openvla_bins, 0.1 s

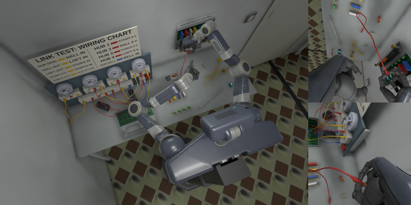R 227 -337 1281, 17 45 88, -92 -24 30, 0, tips 20 35 106, 20 56 108, 7 45 63, -10 43 56, -22 42 51. L 236 -234 1189, 33 -88 33, -27 -43 -86, 16, tips 15 -25 125, 15 -69 125, 6 -44 74, -10 -40 66, -22 -39 60. Base. Camera 1474, -3 -36 -93

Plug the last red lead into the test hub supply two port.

128 128 128 128 128 128 1 128 128 128 128 128 128 128 128 128 128 128 128 128 128 128 128 128 128 128 128 128 43 128 128 128 128 128 128 128 128 128 128 128 128 128 128 128 128 128 128
